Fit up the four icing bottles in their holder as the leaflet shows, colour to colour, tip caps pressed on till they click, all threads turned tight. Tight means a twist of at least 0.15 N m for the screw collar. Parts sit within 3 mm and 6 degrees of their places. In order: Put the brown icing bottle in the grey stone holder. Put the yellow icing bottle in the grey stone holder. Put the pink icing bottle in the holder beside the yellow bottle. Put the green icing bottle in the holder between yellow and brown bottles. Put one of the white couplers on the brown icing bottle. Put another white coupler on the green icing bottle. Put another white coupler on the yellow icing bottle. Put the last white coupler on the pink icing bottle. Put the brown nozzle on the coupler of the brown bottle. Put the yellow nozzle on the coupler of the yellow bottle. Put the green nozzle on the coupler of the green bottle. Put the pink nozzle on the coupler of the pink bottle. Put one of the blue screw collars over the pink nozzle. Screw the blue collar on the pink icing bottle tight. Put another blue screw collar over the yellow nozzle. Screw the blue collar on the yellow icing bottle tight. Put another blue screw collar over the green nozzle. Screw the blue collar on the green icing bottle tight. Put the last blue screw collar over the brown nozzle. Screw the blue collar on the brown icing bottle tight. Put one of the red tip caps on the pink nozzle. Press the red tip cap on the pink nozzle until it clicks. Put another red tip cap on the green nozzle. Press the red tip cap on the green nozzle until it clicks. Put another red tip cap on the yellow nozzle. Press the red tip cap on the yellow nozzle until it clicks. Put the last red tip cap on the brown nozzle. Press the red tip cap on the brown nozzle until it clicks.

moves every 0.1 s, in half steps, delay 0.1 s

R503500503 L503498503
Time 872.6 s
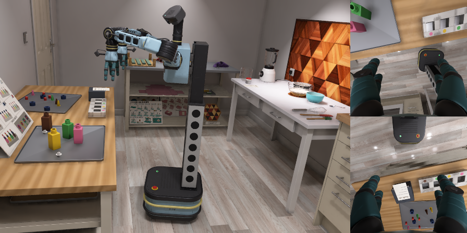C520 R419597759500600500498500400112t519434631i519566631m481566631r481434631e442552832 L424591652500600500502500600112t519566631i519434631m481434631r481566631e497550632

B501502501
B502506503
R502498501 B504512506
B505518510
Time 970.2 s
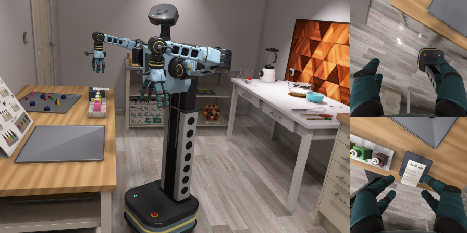C520 R377607767499600499446500584055t518464631i519535631m481536630r481464631e444569799 L487591556500600500439500579112t519566631i519434631m481434631r481566631e556550582

B471437511
B472441510
B474444510
B477449509
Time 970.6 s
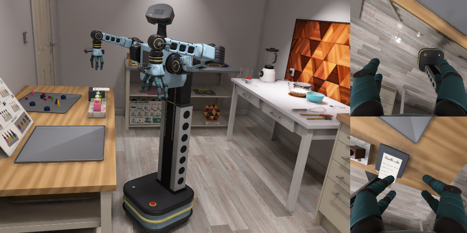C520 R369607790499600499443500582055t518464631i519535631m481536630r481464631e435569825 L485591584500600500437500578112t519566631i519434631m481434631r481566631e554550611

B479454508
B481460507
B484466506
B487473505
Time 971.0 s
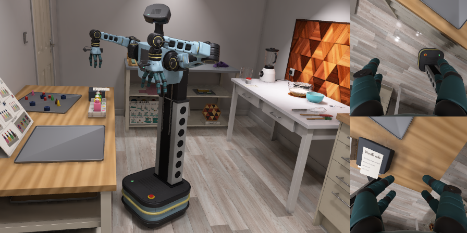C520 R363608807499600499441500581055t518464631i519535631m481536630r481464631e427569845 L483590603500600500435500576112t519566631i519434631m481434631r481566631e551550633

B491479503
B494486502
B497493501
hold
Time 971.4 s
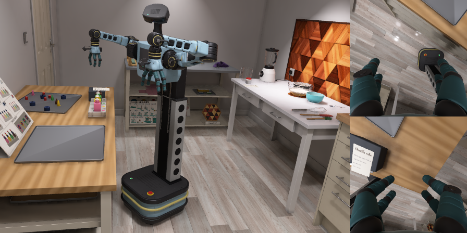C520 R360607814499600499441500580055t518464631i519535631m481536630r481464631e423569854 L482590611500600500434500575112t519566631i519434631m481434631r481566631e549550644

hold
hold
hold
hold
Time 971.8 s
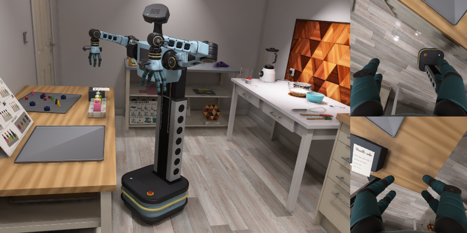C520 R360607813499600499441500580055t518464631i519535631m481536630r481464631e423569854 L482591610500600500434500575112t519566631i519434631m481434631r481566631e549550644

hold
hold
hold
R490510474500496500500
R475522446500490500500
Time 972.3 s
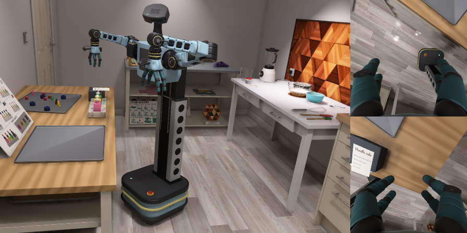C520 R360607814499600499441500580055t518464631i519535631m481536630r481464631e423569854 L482591611500600500434500575112t519566631i519434631m481434631r481566631e549550644

R458538409500482500500
R447548384500476500500
R439556365500470500500
R435560357500466500500
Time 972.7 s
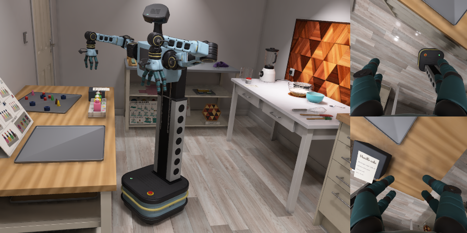C520 R354612802500600500434500575055t518464631i519535631m481536630r481464631e412568851 L482591611500600500434500575112t519566631i519434631m481434631r481566631e549550644

R434562353499462502500
R435562351499460502500
R435562349497458503500
R433562348497458501500
